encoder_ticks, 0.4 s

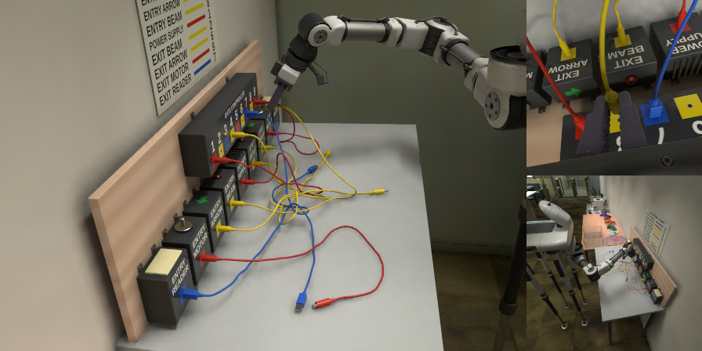R joints 72 99 -77 107 84 -74 38, 802 -138 212, 53 1 -85, -1 100 1, 11. Torso joints 636. Base. Camera 516 1052 643, 24 -85 -47, -97 -23 -8
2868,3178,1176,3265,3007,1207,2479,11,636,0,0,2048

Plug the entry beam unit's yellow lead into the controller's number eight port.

2840,3175,1163,3223,2995,1216,2463,0,636,0,0,2048
